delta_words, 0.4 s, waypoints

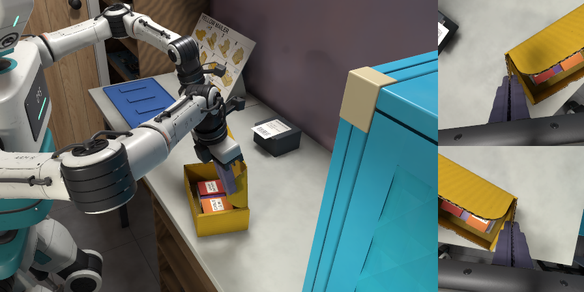R 40 619 736, 25 96 13, 55 -3 -83, 2. L -9 619 963, 28 96 -2, -18 4 -98, 2. Base. Camera 780, 1 56 83, 100 -2 0

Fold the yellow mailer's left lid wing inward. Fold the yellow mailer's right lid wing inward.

R left 8 down 7 away 17 tipaway 4 cw 24 tipright 5 close 2 L down 7 near 19 tipnear 2 ccw 24 tipright 7 close 2 B500500500
